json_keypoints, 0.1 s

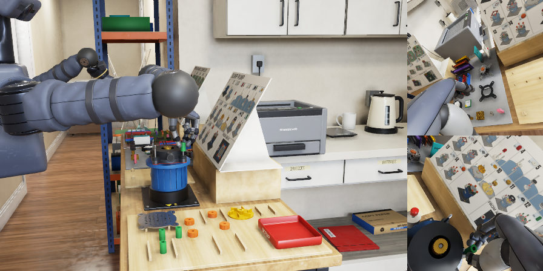R 499 -133 188, 1 0 -100, 100 9 1, 9, tips 15 34 124, 24 56 126, 6 58 125, -10 40 66, -22 39 59. L 472 305 240, 0 0 -100, -100 0 0, 96, tips 15 12 123, 21 -106 124, 4 -106 125, -13 -107 122, -28 -104 102. Base. Camera -62 -1149 446, 52 83 -20, 85 -53 -1
{"right": {"points": [498.6, -133.1, 308.1, 484.9, -134.7, 188.0, 513.5, -132.1, 188.2], "thumb": [14.8, 33.8, 124.5], "index": [24.3, 56.5, 125.6], "middle": [6.3, 58.5, 125.2], "ring": [-10.1, 40.2, 65.7], "little": [-21.7, 39.2, 59.3]}, "left": {"points": [471.9, 304.8, 359.7, 413.7, 304.8, 239.8, 529.7, 304.8, 239.6], "thumb": [15.1, 12.0, 123.1], "index": [21.1, -105.7, 124.2], "middle": [4.0, -106.2, 125.3], "ring": [-12.5, -106.9, 121.5], "little": [-28.1, -104.4, 102.2]}, "base": [0.0, 0.0, 0.000]}

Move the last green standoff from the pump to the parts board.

{"right": {"points": [499.6, -132.9, 333.6, 486.9, -134.4, 213.7, 511.3, -132.2, 213.6], "thumb": [15.3, 38.3, 123.5], "index": [23.3, 56.0, 125.1], "middle": [6.3, 56.4, 124.7], "ring": [-10.2, 40.2, 65.3], "little": [-21.5, 39.2, 59.4]}, "left": {"points": [471.4, 305.1, 360.0, 413.4, 305.2, 240.0, 529.4, 305.2, 239.9]}, "base": [0.0, 0.2, 0.000]}
